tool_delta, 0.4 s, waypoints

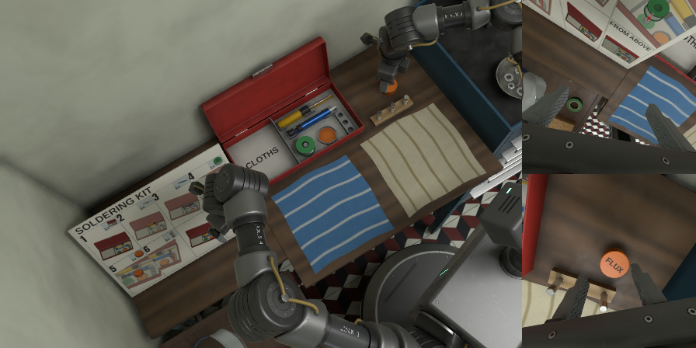R 191 1357 748, 0 100 0, 42 0 91, 60. L -210 1203 309, 0 100 0, 67 0 74, 110. Base. Camera 1428, -12 94 33, 99 13 0

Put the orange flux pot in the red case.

R495511514500500500500 L500500500500500500500 B500500500
